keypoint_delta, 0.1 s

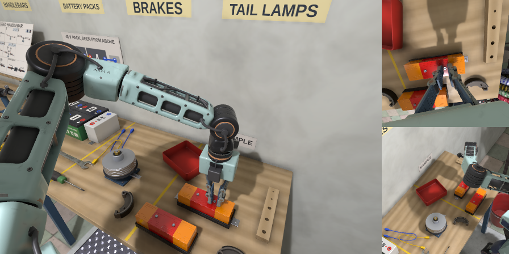R 72 530 404, -1 100 1, 93 1 -37, 16. Camera 608, 0 55 84, 100 1 0

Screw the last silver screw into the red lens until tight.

R500498502490500481509500517
